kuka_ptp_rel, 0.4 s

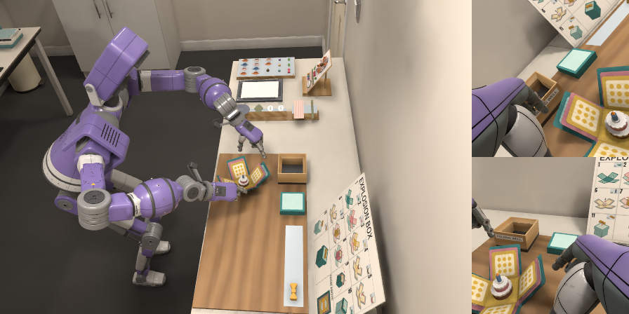R joints -22 105 40 115 80 -24 62, 538 -245 96, 8 54 -84, 99 -11 2, 61, tips 15 -5 124, 15 99 126, 6 43 74, -10 40 66. L joints 112 16 -74 84 55 -73 41, 616 -57 102, -1 -1 -100, -90 43 0, 61, tips 15 5 125, 15 -98 126, 6 -44 74, -10 -40 66. Torso joints 331. Base. Camera 690 -1234 1269, -8 70 -71, 100 2 -10

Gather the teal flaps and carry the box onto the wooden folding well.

R: PTP_REL {A1 -5.17, A2 -2.47, A3 5.44, A4 8.64, A5 -29.66, A6 -9.65, A7 38.56}
R: GRIP(60.9)
L: PTP_REL {A1 -2.94, A2 1.75, A3 -0.48, A4 -0.64, A5 -1.53, A6 3.10, A7 -1.65}
L: GRIP(61.2)
